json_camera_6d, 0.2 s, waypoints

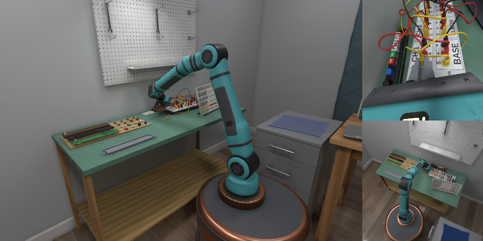R -86 -130 1660, 46 34 82, 82 18 -54, 10. Base. Camera 1252, -2 -94 -34
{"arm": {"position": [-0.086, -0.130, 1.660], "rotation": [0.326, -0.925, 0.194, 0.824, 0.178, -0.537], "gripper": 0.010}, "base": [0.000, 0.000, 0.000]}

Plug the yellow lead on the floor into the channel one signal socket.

{"arm": {"position": [-0.086, -0.120, 1.664], "rotation": [0.329, -0.923, 0.200, 0.825, 0.177, -0.537], "gripper": 0.000}, "base": [0.000, 0.000, 0.000]}
